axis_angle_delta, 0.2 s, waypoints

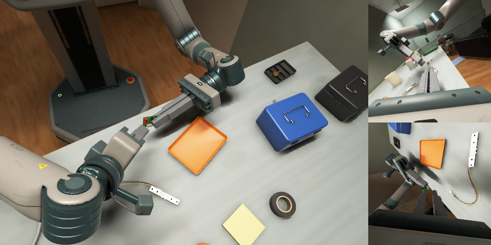R 595 132 112, -60 45 -66, 29 -65 -71, 20. L 554 184 82, 30 -94 -12, -90 -24 -38, 3. Camera 834 110 621, -42 23 -88, 33 94 9

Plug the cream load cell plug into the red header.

right position: -0.1 -0.4 -0.3; rotation: -0.82 0.12 -0.55 12.5
left position: 0.0 -0.1 0.0; rotation: 0.77 -0.57 0.29 0.1; gripper: 0.0
